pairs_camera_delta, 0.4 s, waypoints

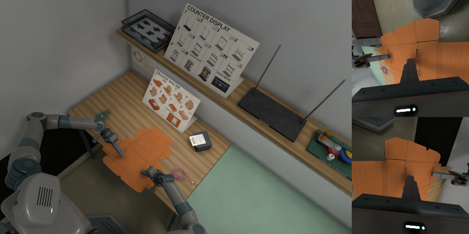R -215 361 1513, -63 0 78, -47 -80 -38, 0. L -360 254 1565, 47 79 38, -63 0 78, 0. Base. Camera 2308, 11 -56 -82

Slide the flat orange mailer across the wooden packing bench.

R: position x=-1 y=+7 z=+10 rotation rx=+0.0 ry=-0.1 rz=-0.2 grip=+1 | L: position x=-1 y=+7 z=+10 rotation rx=+0.0 ry=-0.2 rz=-0.2 grip=+1 | base forward=+0 left=+1 turn_left=+0.0
